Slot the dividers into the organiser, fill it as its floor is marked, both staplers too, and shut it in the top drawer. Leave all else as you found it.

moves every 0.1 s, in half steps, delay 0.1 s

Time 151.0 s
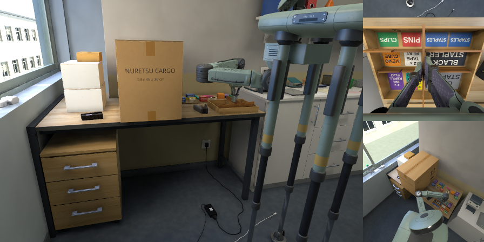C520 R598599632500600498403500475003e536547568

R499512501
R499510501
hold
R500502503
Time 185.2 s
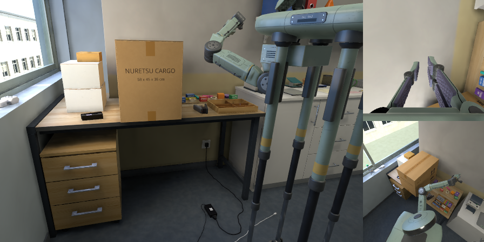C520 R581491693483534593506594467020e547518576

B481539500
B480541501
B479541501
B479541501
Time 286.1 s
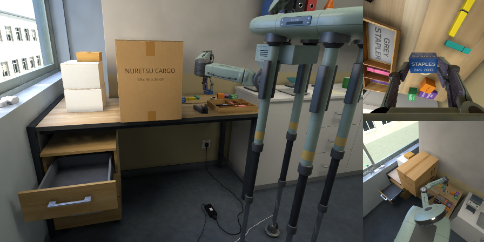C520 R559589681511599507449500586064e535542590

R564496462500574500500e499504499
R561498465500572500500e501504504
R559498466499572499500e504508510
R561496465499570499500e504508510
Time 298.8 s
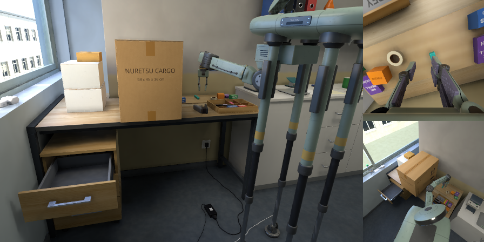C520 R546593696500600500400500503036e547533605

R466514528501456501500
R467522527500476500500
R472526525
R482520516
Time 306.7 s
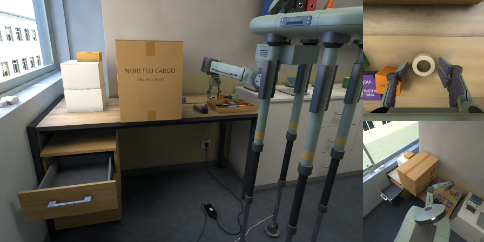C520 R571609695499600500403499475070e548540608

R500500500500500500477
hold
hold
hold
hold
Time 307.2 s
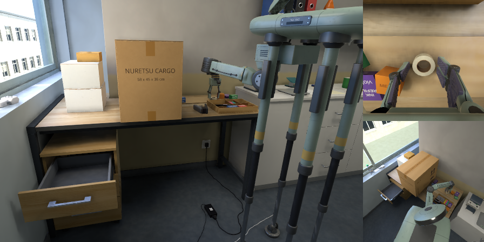C520 R571609695499600500403499475060e548540607

hold
R500496500500500500497
R499472499
R501446496
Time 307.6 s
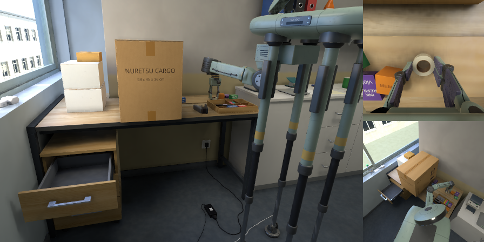C520 R571608695499600500403499475048e548540607

R513440479500500500496e493462482
R527448456500500500508
R542466432
R552482414e469474449
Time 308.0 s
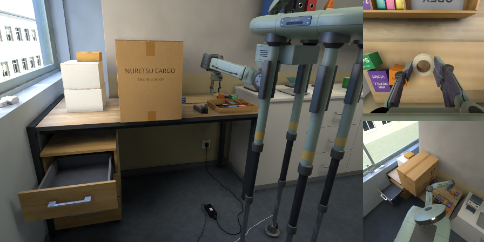C520 R574597690499600501403499474047e546533604

R557492407e470476448
R558494405e475480452
R558494405e479484456
R558494402e483480458
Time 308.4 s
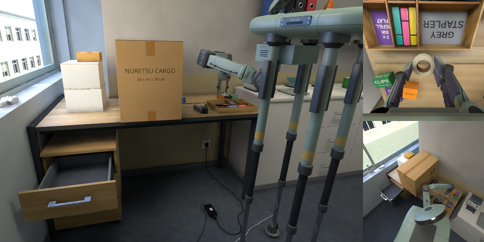C520 R585594671499600501403499474048e540528593

R557494407e486482463
R557496410e489486469
R551504415499502499500e492490475
R545512427e494496483
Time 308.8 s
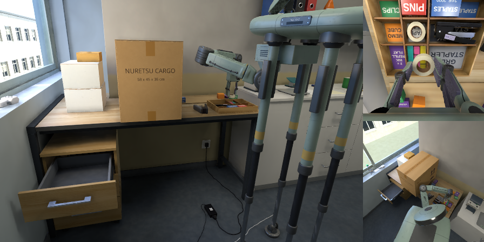C520 R598593650499600501403499474048e537524584

R535520442e496500490
R525524460e497504497
R514518480
hold
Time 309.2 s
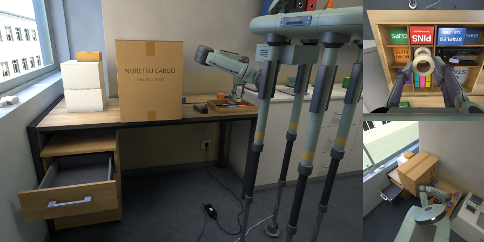C520 R606597637499600501403499475048e536523581

hold
R500500500
R500502500
R500514500
R501528499499498499500
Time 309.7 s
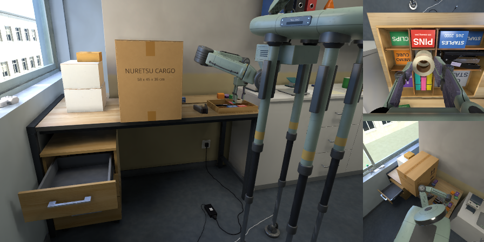C520 R606598636499600501403500475048e536524582

R501532499
R500530500500500500516
R500518500
hold
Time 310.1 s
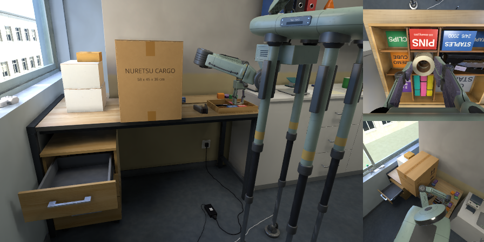C520 R606604636500600500403500475048e535527583

hold
hold
hold
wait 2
R500472500
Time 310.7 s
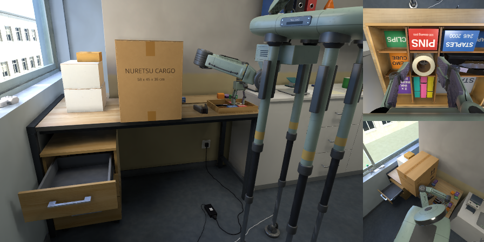C520 R606605636500600500403500475064e535528583

R499446504500500500506e504472490
R493438521500502500500e507472496
R489444545500504500500e511482511
R480466579499508499500e517498534
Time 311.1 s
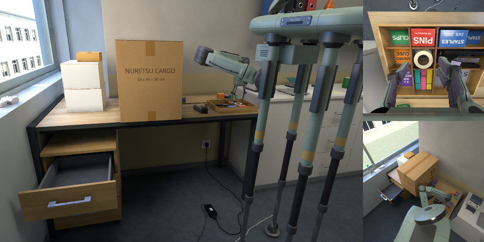C520 R605594639500600500403500476070e537523583

R472486607500510500500e524510552
R469492624500512500500e530516564
R467492626500512500500e534516565
R466494627501512501500e540518568
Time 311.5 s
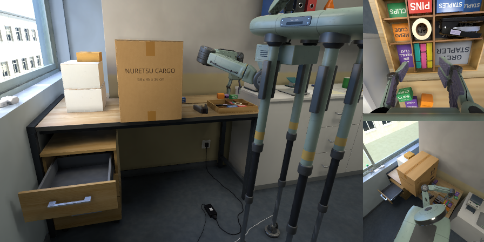C520 R600590659501600499402500482070e541525592

R467496626501512501500e547518569
R467494629501512501500e555518572
R467496620503510503500e559518568
R472504605504508501500e558522564
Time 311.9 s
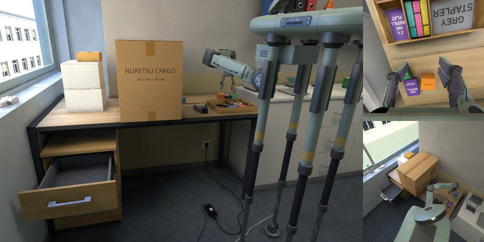C520 R593588687501600498400501491070e551529608

R479516583504506501500e551522551
R483524565
R489528545501502501500
R493520524
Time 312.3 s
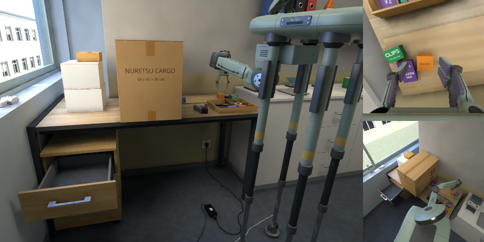C520 R588591706501600499400501496070e563534619

hold
hold
hold
R499520501501500501500
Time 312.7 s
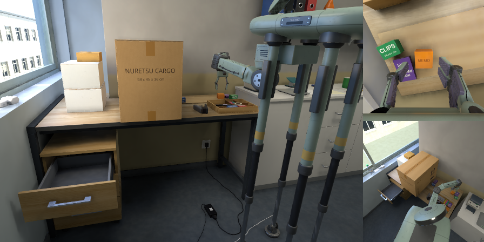C520 R587593709500600499400500496070e565536622

R499542501503500500500
R499548501
R500536500501498501477
R501518499
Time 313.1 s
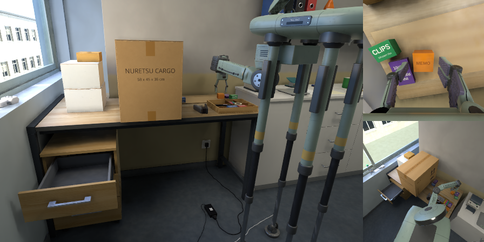C520 R587600709500600500400500496070e564539621

R500506500500500500500
hold
hold
hold
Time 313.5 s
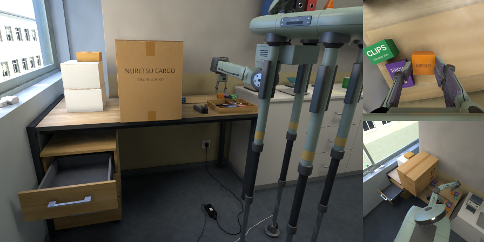C520 R587603709500600501400500496051e564540621

hold
R500500500500500500493
R500496500500500500504
R500472500e503478497
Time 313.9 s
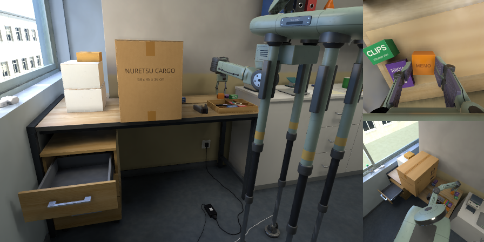C520 R587603709500600501400500496051e564540621

R504446496
R511438477500498500500
R524446453500496500500
R540466424500492500500e455466455
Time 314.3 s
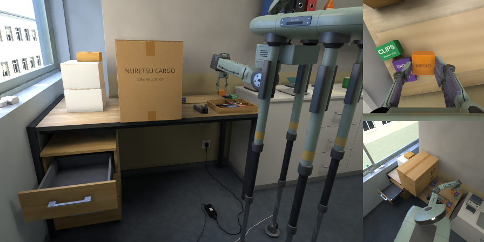C520 R589594707500600501400500495051e563535620

R554482398499490499500e448468445
R558490385499490499500e452472446
R561492380497488500500e459472448
R564492380496488499500e468474453
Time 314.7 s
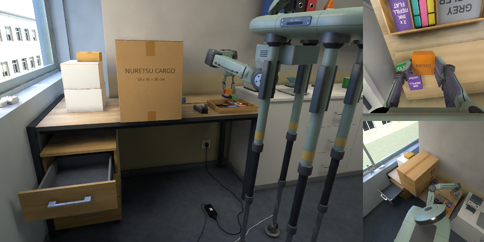C520 R599588687499600502401499489051e552528608

R562492384497488497500e476476459
R561492386499488499500e480476463
R559496384497488500500e483494475
R552504400496492499500e483520489
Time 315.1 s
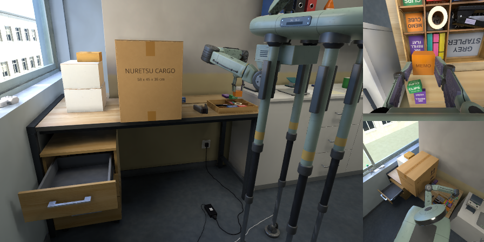C520 R612587662499600502402499480051e546522599

R542514421497494497500
R531522443499496499500
R523526458
R511518477
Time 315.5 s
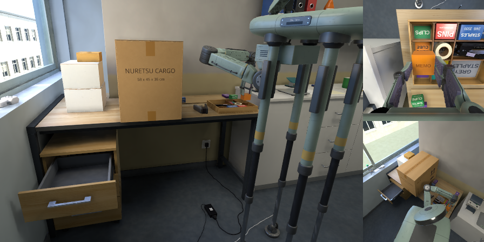C520 R621589643499600501403499475051e544524597

hold
hold
hold
R501514501499500499500
